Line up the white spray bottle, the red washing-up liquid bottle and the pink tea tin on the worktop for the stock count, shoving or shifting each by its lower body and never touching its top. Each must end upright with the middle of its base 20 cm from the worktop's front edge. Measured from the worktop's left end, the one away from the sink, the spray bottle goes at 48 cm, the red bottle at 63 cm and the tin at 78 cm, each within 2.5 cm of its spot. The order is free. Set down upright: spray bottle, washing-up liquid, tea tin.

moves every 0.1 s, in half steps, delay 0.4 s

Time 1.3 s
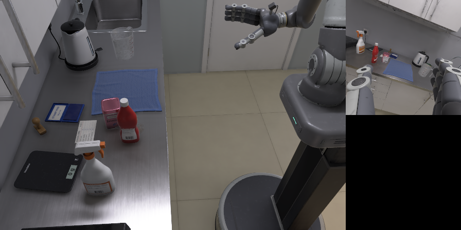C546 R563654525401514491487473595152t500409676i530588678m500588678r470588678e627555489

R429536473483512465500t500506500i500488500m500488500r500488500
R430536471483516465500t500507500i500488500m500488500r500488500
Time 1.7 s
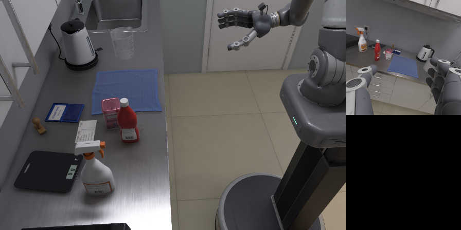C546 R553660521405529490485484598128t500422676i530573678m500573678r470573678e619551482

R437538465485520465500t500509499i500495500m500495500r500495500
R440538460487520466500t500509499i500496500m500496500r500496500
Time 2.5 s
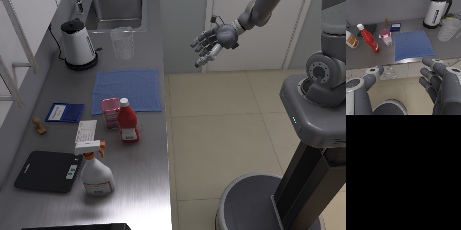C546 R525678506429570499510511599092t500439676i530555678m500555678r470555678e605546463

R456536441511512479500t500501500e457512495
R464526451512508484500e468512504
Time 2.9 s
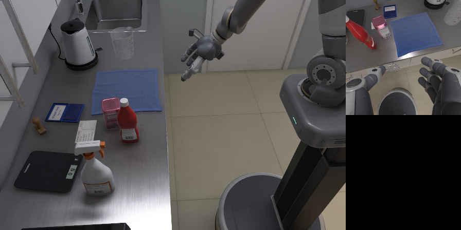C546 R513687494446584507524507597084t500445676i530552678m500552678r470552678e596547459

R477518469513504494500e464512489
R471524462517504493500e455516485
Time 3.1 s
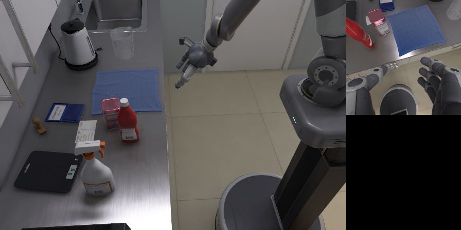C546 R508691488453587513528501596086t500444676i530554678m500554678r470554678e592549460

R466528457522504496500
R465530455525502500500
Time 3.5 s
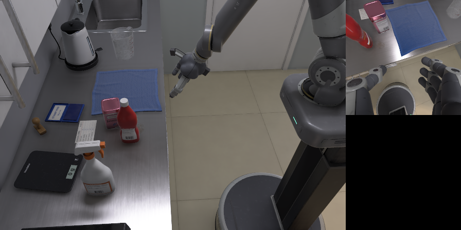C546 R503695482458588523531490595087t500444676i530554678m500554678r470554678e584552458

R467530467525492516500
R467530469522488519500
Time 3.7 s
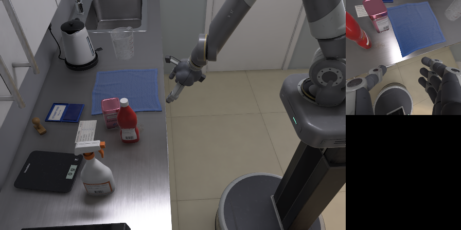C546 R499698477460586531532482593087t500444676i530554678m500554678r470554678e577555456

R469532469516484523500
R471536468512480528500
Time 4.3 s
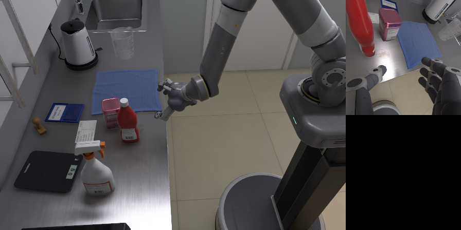C546 R488708466442568545527464589087t500444676i530554678m500554678r470554678e556570452

R482542463473466538500
R488534470470468537500
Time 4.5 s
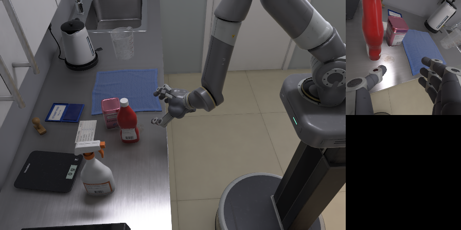C546 R484712462430559540523466591087t500444676i530554678m500554678r470554678e550578456

R493526481473474532500
R497518490479480524500
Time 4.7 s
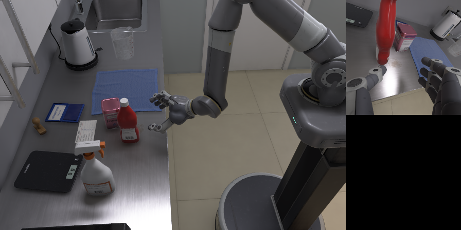C546 R481717457419551528516474595087t500444676i530554678m500554678r470554678e545588462

R501510496486486518500
R502504501492492510500
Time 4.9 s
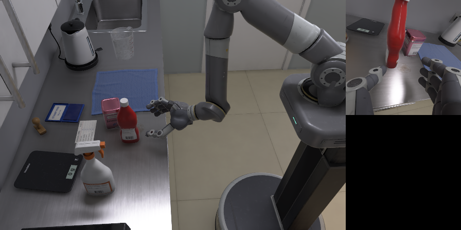C546 R478721452410541512507486599087t500444676i530554678m500554678r470554678e542599471

hold
hold
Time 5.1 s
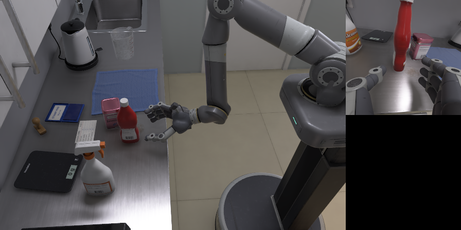C546 R477723450405532501499495600087t500444676i530554678m500554678r470554678e541607478

hold
hold
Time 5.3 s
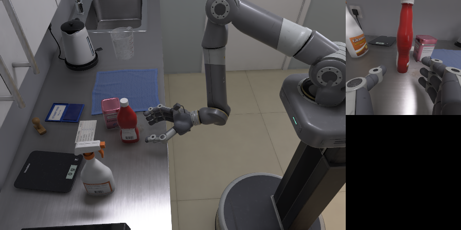C546 R478723449404526495495500600087t500444676i530554678m500554678r470554678e542611481

hold
R499500502
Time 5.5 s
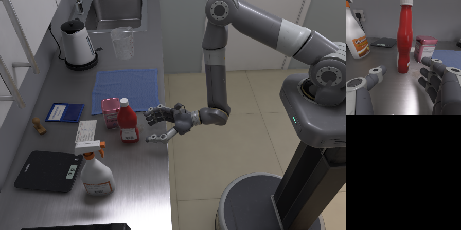C546 R478723449404526495494500600087t500444676i530554678m500554678r470554678e542611481

hold
hold
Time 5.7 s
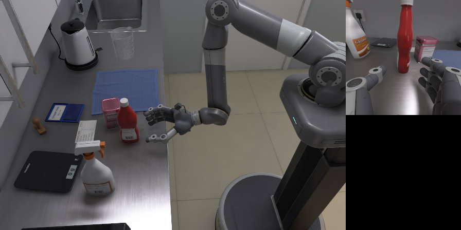C546 R478723449404526495494500600087t500444676i530554678m500554678r470554678e542611481

hold
R489504499t500505500i500495500m500495500r500495500
R477506498
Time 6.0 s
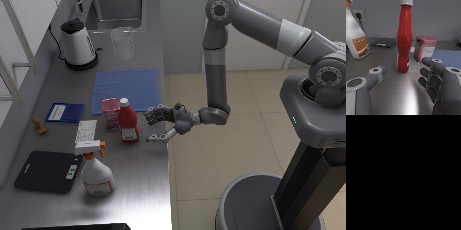C546 R477724450404526495494500600087t500444676i530554678m500554678r470554678e542611481

R462508498i500495500m500495500r500495500
R450508499t500505500i500495500m500495500r500495500
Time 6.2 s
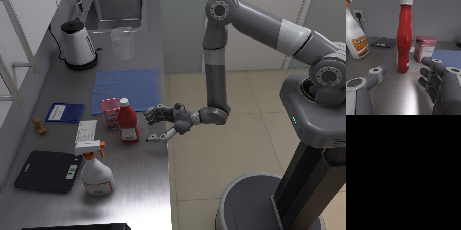C546 R477724450404526495494500600087t500444676i530554678m500554678r470554678e542611481

R444508498t500505500i500495500m500495500r500495500e487502473
R445506496t500505500i500495500m500495500r500495500
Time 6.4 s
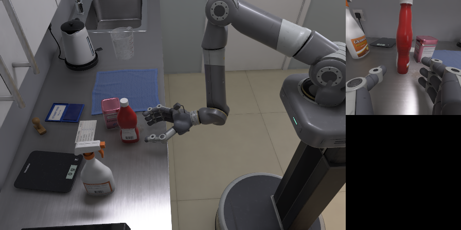C546 R476724449404526495494500600084t500445676i530553678m500553678r470553678e542611481

R451502496t500505500i500495500m500495500r500495500
R460500496t500505500i500495500m500495500r500495500
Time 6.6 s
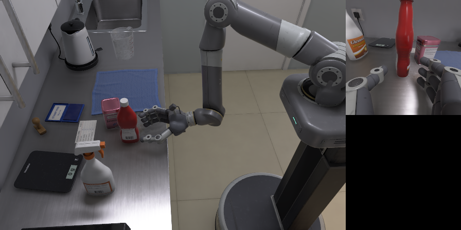C546 R469725449403526495494500600078t500448676i530549678m500549678r470549678e540612479

R470500497t500505500i500495500m500495500r500495500
R481500499t500505500i500495500m500495500r500495500
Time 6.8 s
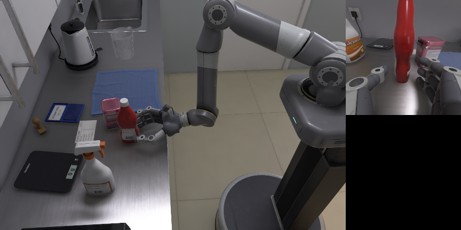C546 R463726449403525495494500600072t500451676i530546678m500546678r470546678e539613476

R491500498t500505500i500495500m500495500r500495500
Rt500505500i500495500m500495500r500495500
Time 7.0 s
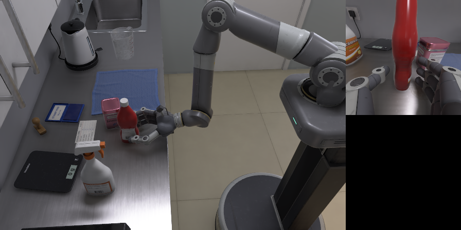C546 R458726449403526495494500600067t500453676i530544678m500544678r470544678e538613474

Rt500505500i500495500m500495500r500495500
Rt500505500i500495500m500495500r500495500
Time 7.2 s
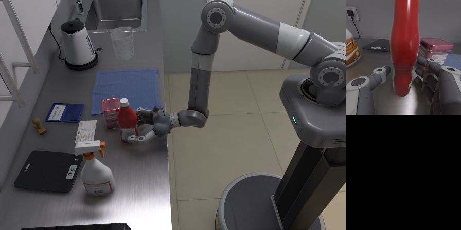C546 R456726448404526495494500600061t500456676i530541678m500541678r470541678e538613473

Rt500505500i500495500m500495500r500495500
Rt500506500i500495500m500495500r500495500
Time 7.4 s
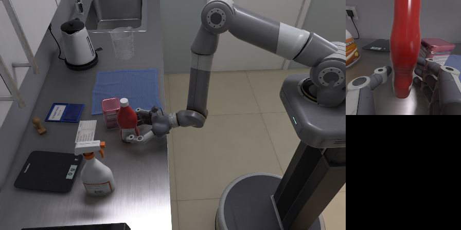C546 R456726448404526495494500600056t500459676i530538678m500538678r470538678e537613473

Rt500506500i500495500m500495500r500495500
Rt500501500i500495500m500495500r500500499
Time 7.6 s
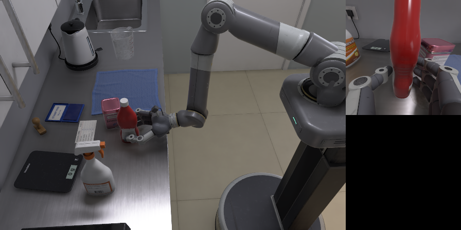C546 R456726448404526495494500600052t500460676i530536678m500536678r470536678e537613473

Ri500495500m500500499
Rt500500499i500495500
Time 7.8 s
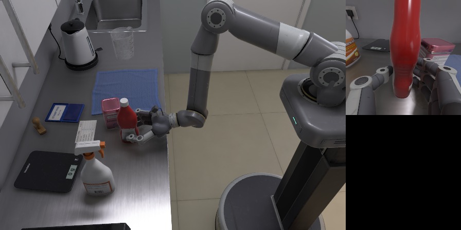C546 R456726448404526495494500600046t500463676i530532678m500533678r470533678e537613473

Rt500502499i500500499m500499500
Rt500509498i500498499m500495500r500497500
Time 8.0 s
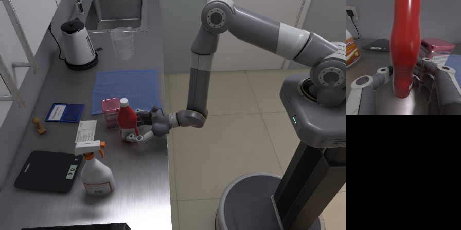C546 R456726448404526495494500600044t500464677i530530678m500531678r470533678e537613473

Rt500516496i500494498m500491499r500493499
Rt500520495i500491498m500489498r500491499
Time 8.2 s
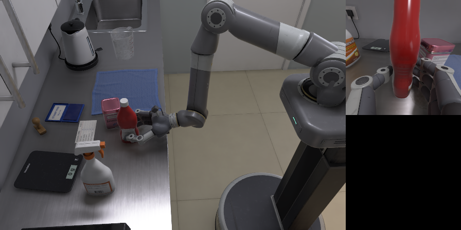C546 R456726448404526495495500600045t500463677i530528678m500532678r470533677e537613473

Rm500489497r500491498
Ri500491498r500491498
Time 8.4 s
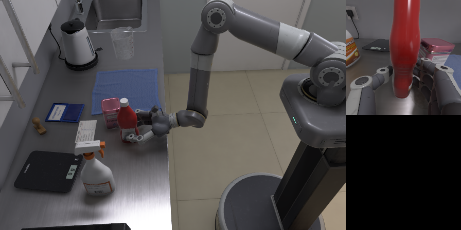C546 R456726448404526495495500600044t500464676i530528678m500531678r470533677e537613473

R502500499
hold
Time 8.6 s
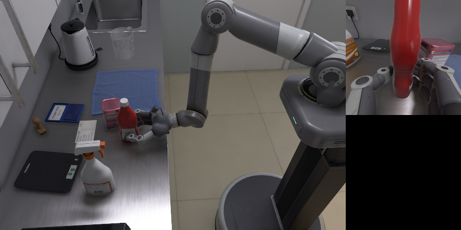C546 R456726448404526495494500600042t500466676i530528678m500531678r470532678e537613473

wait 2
R499494498
R498490492
R492488479
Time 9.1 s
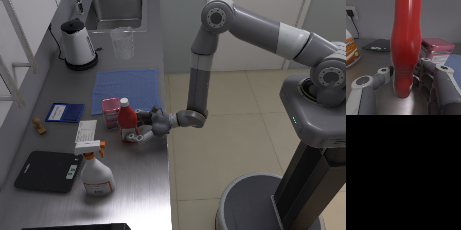C546 R456726448404526495495500600042t500466676i530528678m500531678r470532678e537613473

R489488466
R484490448e488496464
R480494433
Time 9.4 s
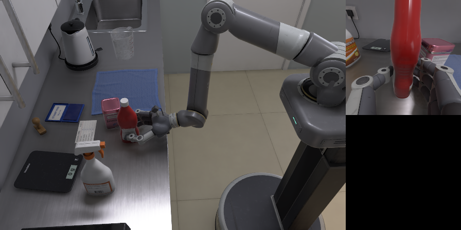C546 R456726448404526495495500600042t500466676i530528678m500531678r470532678e538612473

R478496423
R478498423
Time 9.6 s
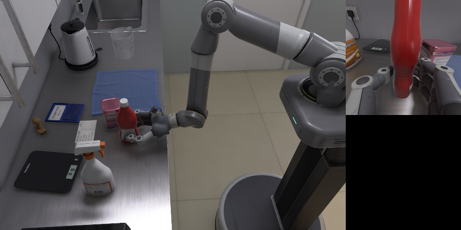C546 R455725445404526495494500600042t500466676i530528678m500531678r470532678e537612471

R480498431
R482498441
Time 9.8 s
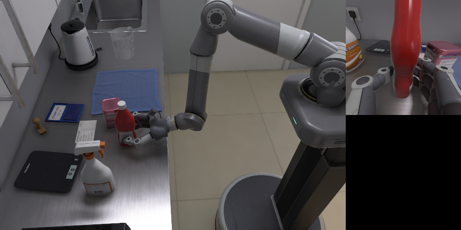C546 R453724439404526494494500600042t500466676i530528678m500531678r470532678e535612466

R486500456
R492504471
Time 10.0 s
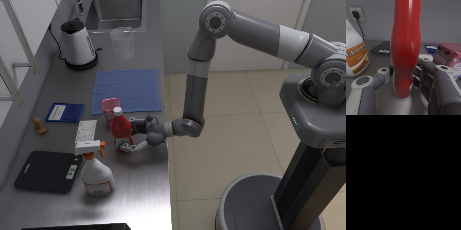C546 R450724430404526495494500600042t500466676i530528678m500531678r470532678e533613461

R496506485
R500508494
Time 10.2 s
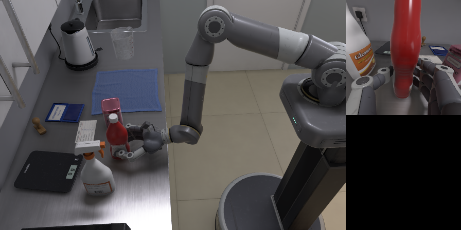C546 R448724425404526495495500600042t500466676i530528678m500531678r470532678e533614459

hold
hold
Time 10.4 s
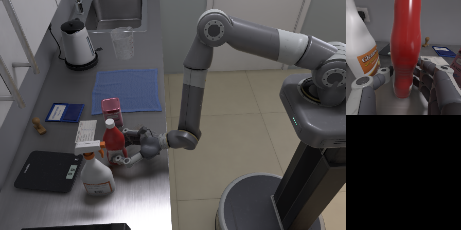C546 R446725419404526495495500600042t500466676i530528678m500531678r470532678e532616455

R504502501t500513497i500493499m500491498r500493499
R506502500t500504499i500498499m500497499r500498499
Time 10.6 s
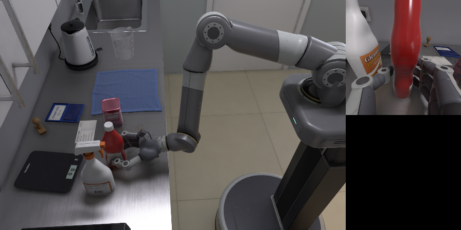C546 R446725417404526495495500600042t500466676i530528678m500531678r470532678e531617455

Rt500499500i500501500m500501500r500501500
R504500501t500498500i500502500m500502500r500502500
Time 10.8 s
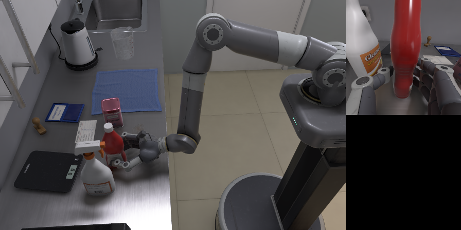C546 R446726417404526495495500600042t500466676i530528678m500531678r470532678e531617455

Rt500497500i500503500m500503500r500503500
R504500501t500496500i500504500m500504500r500504500
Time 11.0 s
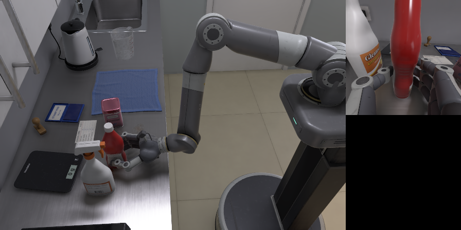C546 R446726417403526495494500600042t500466676i530528678m500531678r470532678e531617455

R518500504t500487500i500515500m500512500r500512500
R532500510t500481500i500522500m500519500r500519500
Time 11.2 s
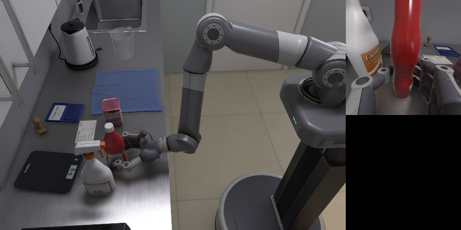C546 R447726417404526495494500600045t500464676i530529678m500532678r470533678e531617455

R545496523500496500500t500476500i500527500m500524500r500525501e507486519
R554494541500492500500r500517500
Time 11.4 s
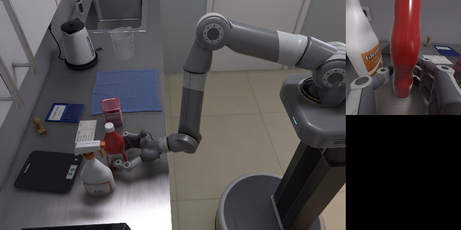C546 R447726417404526495494500600047t500463676i530530678m500534678r470535678e531617455

R550492563500490500500t500489499
R538494583500490500500
